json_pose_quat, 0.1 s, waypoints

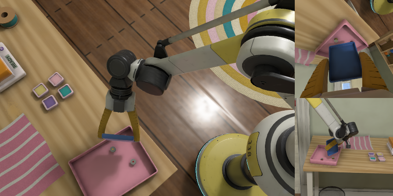R 616 -10 127, 3 69 -73, -100 0 -4, 96. Camera 504 152 964, 3 -35 -94, -100 -8 0
{"arm": {"position": [0.616, -0.010, 0.127], "rotation": [0.275, -0.662, 0.652, 0.246], "gripper": 0.096}}

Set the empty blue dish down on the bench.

{"arm": {"position": [0.627, -0.027, 0.129], "rotation": [0.230, -0.700, 0.649, 0.188], "gripper": 0.085}}
